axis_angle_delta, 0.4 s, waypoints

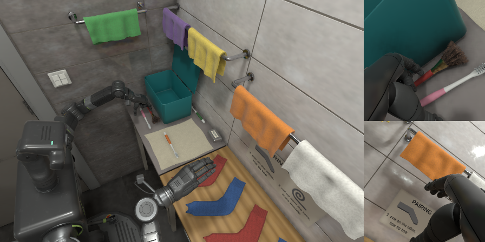R 532 -170 1092, 81 14 -57, 56 8 82, 96, tips 15 -12 123, 21 106 124, 4 106 125, -13 107 122, -28 104 102. L 500 438 880, 0 0 -100, -100 -1 0, 56, tips 15 3 125, 15 -95 126, 7 -43 74, -10 -41 66, -21 -39 59. Base. Camera 310 -476 1755, 30 61 -73, 90 -44 0

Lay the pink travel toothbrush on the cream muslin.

right position: 0.0 0.0 0.0
left position: 0.0 0.1 -0.4; gripper: 4.8; thumb: 0.0 -0.6 -0.1; index: 0.0 0.6 -0.3; middle: 0.0 0.0 0.0; ring: 0.0 0.0 0.0; little: 0.0 0.0 0.0
